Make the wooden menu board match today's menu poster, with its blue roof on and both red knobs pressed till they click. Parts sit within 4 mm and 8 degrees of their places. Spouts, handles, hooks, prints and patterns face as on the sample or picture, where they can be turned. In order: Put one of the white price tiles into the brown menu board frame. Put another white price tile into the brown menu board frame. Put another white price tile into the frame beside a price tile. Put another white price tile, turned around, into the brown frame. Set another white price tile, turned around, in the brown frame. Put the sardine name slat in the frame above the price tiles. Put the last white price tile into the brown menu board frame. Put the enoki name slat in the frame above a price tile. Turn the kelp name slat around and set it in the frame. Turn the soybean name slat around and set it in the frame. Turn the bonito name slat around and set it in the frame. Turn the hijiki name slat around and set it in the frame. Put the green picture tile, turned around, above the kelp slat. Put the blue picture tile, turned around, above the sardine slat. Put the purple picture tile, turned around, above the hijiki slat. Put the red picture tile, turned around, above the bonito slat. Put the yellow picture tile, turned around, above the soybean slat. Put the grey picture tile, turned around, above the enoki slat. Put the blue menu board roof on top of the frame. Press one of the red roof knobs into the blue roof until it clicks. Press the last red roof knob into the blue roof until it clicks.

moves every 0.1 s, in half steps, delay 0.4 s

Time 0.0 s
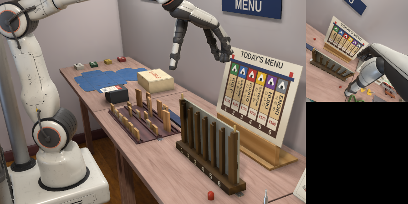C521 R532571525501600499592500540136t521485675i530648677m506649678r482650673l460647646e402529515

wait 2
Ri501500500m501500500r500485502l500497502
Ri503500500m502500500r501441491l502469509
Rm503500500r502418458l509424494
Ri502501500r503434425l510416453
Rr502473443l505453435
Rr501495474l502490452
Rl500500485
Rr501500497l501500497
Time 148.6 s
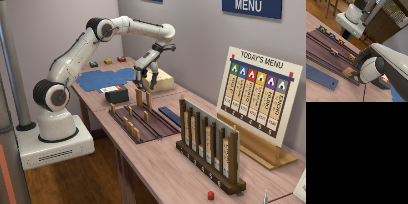C521 R484651701501600500408501460022t521545676i533589678m509588678r486557593l470556584e440563649

R499506497t500502501i500495500m500496500
R499500497t500505500i500495500m500494500
Rt500505500i500495500m500495500
Rt500505500i500495500m500495500
Rt499500500i500494500m500499500
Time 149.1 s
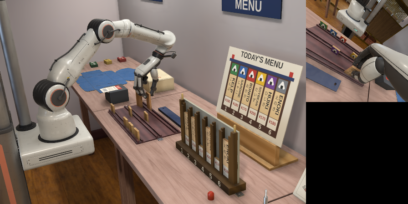C521 R484659700500600500408500460018t521547677i534586678m509586678r486557593l469556585e441564649

R499496497t500504499i500498499m500498499l501500499
R499478497t501511496i499497498m500496497r500500496l501500497
R499456493500496500500t502517494i498496497m499493496l501501496
R503442474500486500500i498494498r500500496l501501496
R506444453500474500500i498492497r500500496l501501496
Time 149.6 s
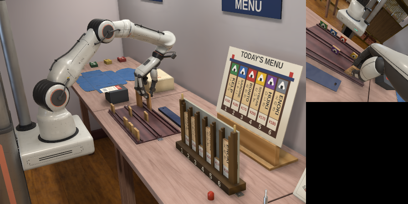C521 R484659700501600500408501460007t522550677i534579679m509579679r486557594l469556585e441564649

R508454440500466500500t501513496m500493497r500500496
R507464438497464501500r500501496l500501497
R507470438497464501500r500501496l500501497
R508472436497462501500
R507470435497462501500t501514496r499501496l500501497
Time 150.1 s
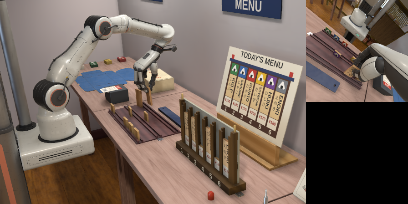C521 R485647694501600502415502448005t522553676i533580678m508579678r486557587l470557579e436557644

R508470436497462501500
R508470436496462500500
R509470434496462500500r500502498l500501499
R508468436497462501500
R508468436497464501500
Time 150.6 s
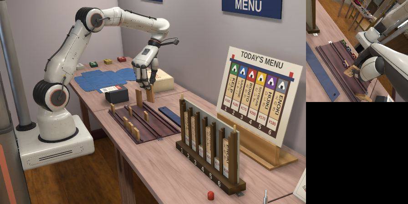C521 R488639677500600502438501422005t522553676i533579678m509579678r486559582l469559574e429547637

R508470436498462499500
R508470436498462499500
R507468435497462498500
R508470436497464498500
R508470436498464499500
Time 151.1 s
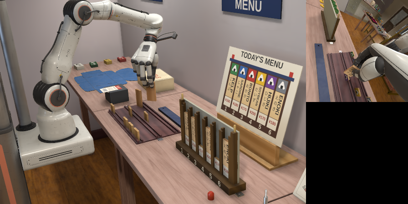C521 R490631662499600501466501406005t521553676i533579678m509579678r486560580l469560573e422540629

R508468436497462501500
R507468438498462499500
R507470438498464499500
R508470436498462499500
R509470439498462499500
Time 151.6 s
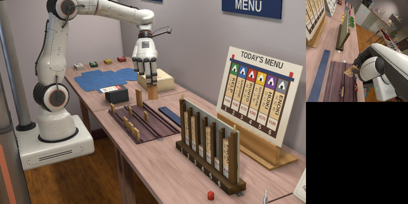C521 R493623645500600501500501400005t521553676i533579678m509579678r486560580l469560573e409532616

R509470439498464499500
R510472437499464497500
R514474439499462497500
R515474440499462497500
R517478441499464497500
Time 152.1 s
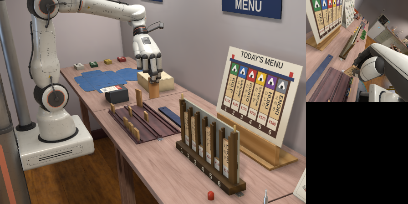C521 R495615629499600500535500406005t521553676i533579678m509579678r486560580l469560573e394529603

R520480440499464497500
R521482441499462497500
R524482440499462497500
R526486441499464497500
R528488442499464497500
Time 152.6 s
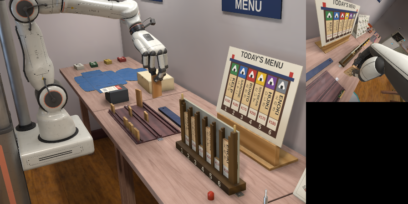C521 R499608612499600499565500424005t521553676i533579678m509579678r486560580l469560573e379529596

R529490443500462496500
R532490442500462496500
R535492442500464496500
R539494442500464496500
R539498442500464496500
